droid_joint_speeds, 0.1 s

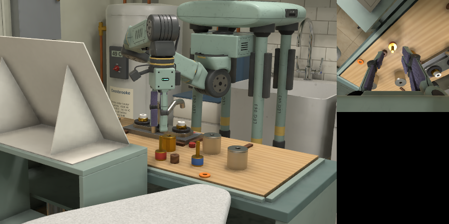R joints 23 113 -85 75 -68 100 95, 772 174 115, 0 0 -100, -65 -76 0, 47. Torso joints 573. Camera 1732 893 412, -79 -57 -22, -59 81 2

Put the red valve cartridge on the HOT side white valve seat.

[0.03, -0.06, -0.03, 0.09, -0.04, -0.07, -0.01, 0.61, -0.001]
